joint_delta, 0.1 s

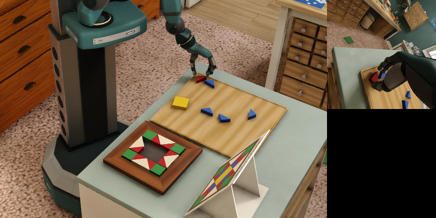R joints -46 33 136 -28 -16, 364 321 47, 16 -7 -99, 53 85 2, 38, tips 16 20 125, 23 73 125, 6 73 125. Torso joints 644. Base. Camera 1789 -756 1352, -64 41 -65, 51 86 4

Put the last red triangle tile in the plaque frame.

R501533491475500499t500501500i500500500m500500500 B500500500
